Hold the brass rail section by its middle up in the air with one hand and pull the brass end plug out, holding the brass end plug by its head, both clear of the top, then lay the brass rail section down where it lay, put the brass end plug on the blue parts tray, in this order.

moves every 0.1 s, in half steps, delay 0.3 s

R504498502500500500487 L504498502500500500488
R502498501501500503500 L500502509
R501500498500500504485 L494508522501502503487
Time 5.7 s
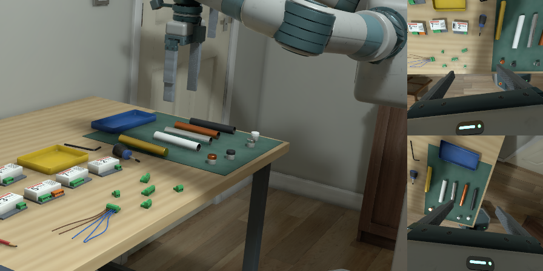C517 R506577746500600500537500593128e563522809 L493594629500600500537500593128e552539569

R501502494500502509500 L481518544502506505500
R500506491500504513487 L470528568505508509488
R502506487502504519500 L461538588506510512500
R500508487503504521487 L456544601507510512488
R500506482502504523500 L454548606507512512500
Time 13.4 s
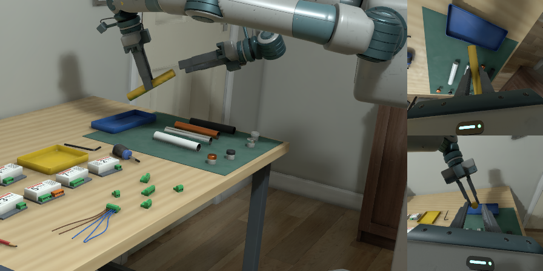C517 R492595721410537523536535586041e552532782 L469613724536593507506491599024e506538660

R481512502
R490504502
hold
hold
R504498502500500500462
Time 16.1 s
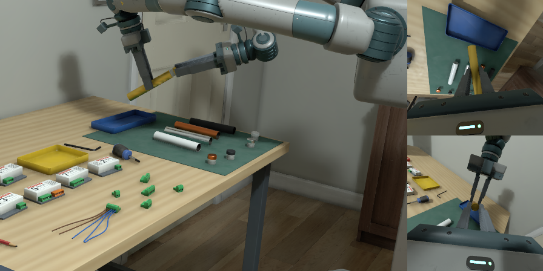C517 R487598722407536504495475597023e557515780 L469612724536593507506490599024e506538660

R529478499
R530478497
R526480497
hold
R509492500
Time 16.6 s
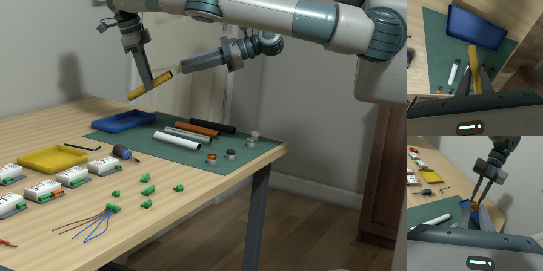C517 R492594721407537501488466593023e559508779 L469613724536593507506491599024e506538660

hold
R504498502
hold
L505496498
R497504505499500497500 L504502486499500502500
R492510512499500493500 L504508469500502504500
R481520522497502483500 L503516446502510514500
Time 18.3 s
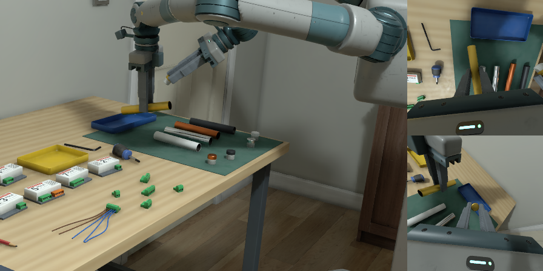C517 R482607733426567502483478596023e562508790 L469623695503600508536492593024e512535623

R464540538492506470500e484558525 L500562453505522527500
R464538538492504470500e481572526 L500566471503514517500
R469538538492504470500 L502560486502508510500
R473534534493502472500 L503548495
R477530529495504478500 L503534499501502503522
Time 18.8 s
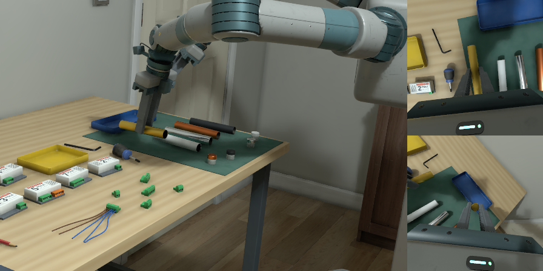C517 R474616741444583501482487598023e560514795 L468635681481597514555499584024e520541602

R484520519496502485500 L503516499
R491514514498502490500 L503506499
R498506508
hold
hold
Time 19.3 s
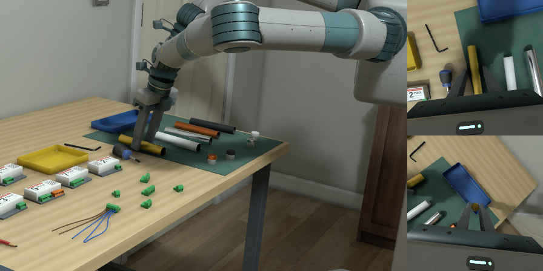C517 R468624747460592498483494598023e557528798 L468644679479597515557500582046e521546600

R502498501500500500500
hold
R502498501
hold
hold
R490500498499500497500 L504482502
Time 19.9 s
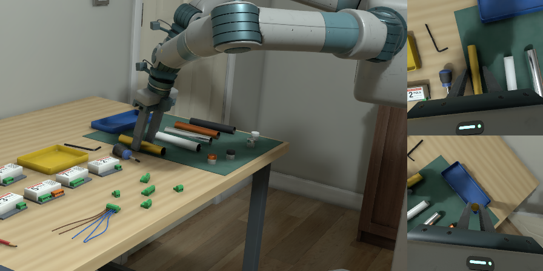C517 R467624748462592498483495598023e556530798 L468644679479597515557500582046e521546600

R476506495499502493500 L503466499e502480501
R459518489497502488500 L501440498
R449528487496502485500 L501420494
R453540487496502485500 L499402484
R468550489497502488500 L495394473
R486554493499502493500 L492402465
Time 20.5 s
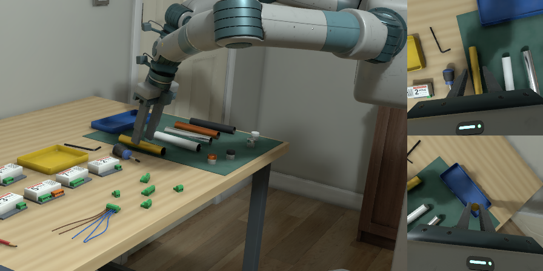C517 R462626747467594497483497599023e554535794 L468638679479597515557500582046e522543600

R496550498 L491416463e519474478
R501540503 L493438468
R504528502500500500519 L494456475
R504516502 L499478484
hold
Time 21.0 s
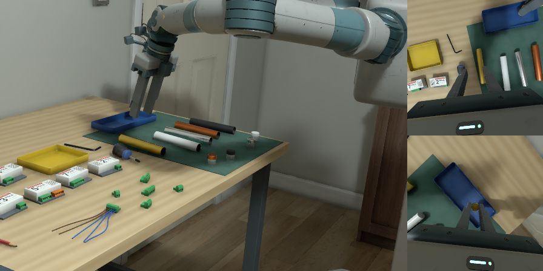C517 R456637745475597496484500599023e550551780 L467618672479597515557500582046e527537593

hold
hold
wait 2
L502496501
hold
R505496503
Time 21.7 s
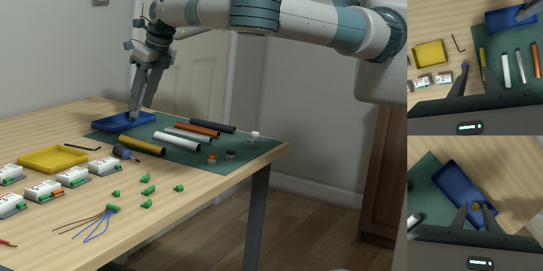C517 R456640745475597496484500599042e550554779 L466614670479597515557500582046e529535591

hold
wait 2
R504484500
R504468500
R508440502
R515418505
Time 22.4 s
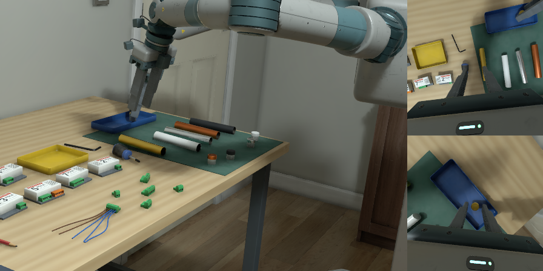C517 R456640745475597496484500599042e550554780 L466614670479597515557500582046e529535591

R527402508
R541400511
R548412512
R548430512e520434541
R540450510
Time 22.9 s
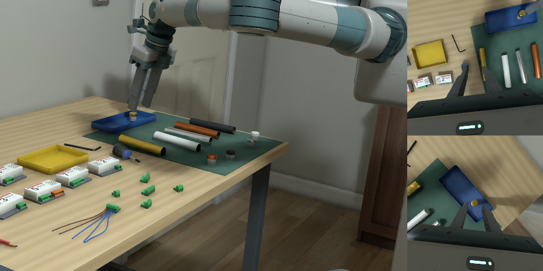C517 R459626746474597496484500599042e551544784 L466614670479597515557500582046e529535591

R530468507
R517482506
hold
R505496503
hold
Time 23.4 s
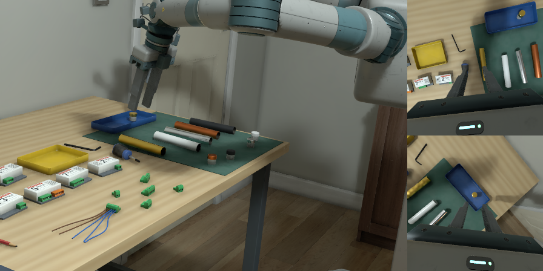C517 R467613748474597496484500599042e555529794 L466614670479597515557500582046e529535591

hold
hold
hold
hold
hold
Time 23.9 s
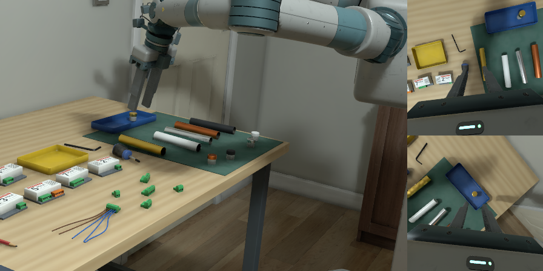C517 R467613748475597496484500599042e556528795 L466614670479597515557500582046e529535591

hold
hold
hold
hold
hold
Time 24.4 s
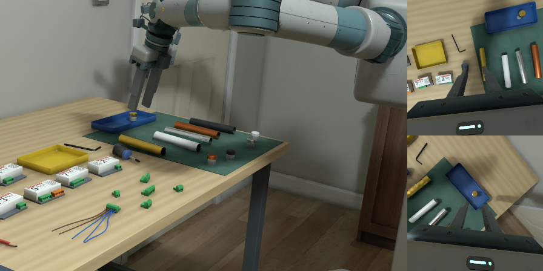C517 R467613748475597496484500599042e556528795 L466614670479597515557500582046e529535591

done
